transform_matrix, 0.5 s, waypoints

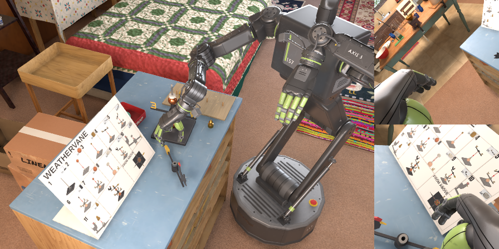R 618 -123 128, 6 14 -99, 91 -42 -1, 47, tips 15 17 124, 23 80 125, 6 79 125, -10 40 65, -21 39 59. L 383 180 389, 0 0 -100, -95 -31 0, 96, tips 15 12 123, 21 -106 124, 4 -106 125, -13 -107 122, -28 -104 102. Base. Camera 1077 639 1059, -42 -59 -69, -81 58 -1
right matrix: 0.417 0.907 0.060 0.618 0.896 -0.421 0.142 -0.123 0.154 -0.006 -0.988 0.128; gripper: 0.047; thumb: 0.015 0.017 0.124; index: 0.023 0.080 0.125; middle: 0.006 0.079 0.125; ring: -0.010 0.040 0.065; little: -0.021 0.039 0.059
left matrix: 0.313 -0.950 0.000 0.383 -0.950 -0.313 -0.001 0.180 0.001 0.000 -1.000 0.389; gripper: 0.096; thumb: 0.015 0.012 0.123; index: 0.021 -0.106 0.124; middle: 0.004 -0.106 0.125; ring: -0.013 -0.107 0.122; little: -0.028 -0.104 0.102
base: 0.000 0.000 0.000

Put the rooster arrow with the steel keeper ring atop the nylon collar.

right matrix: 0.417 0.908 0.041 0.629 0.902 -0.419 0.103 -0.086 0.111 -0.006 -0.994 0.063; gripper: 0.054; thumb: 0.015 0.013 0.124; index: 0.024 0.081 0.125; middle: 0.006 0.082 0.125; ring: -0.010 0.041 0.066; little: -0.021 0.039 0.060
left matrix: 0.313 -0.950 0.000 0.383 -0.950 -0.313 -0.001 0.180 0.001 0.001 -1.000 0.389
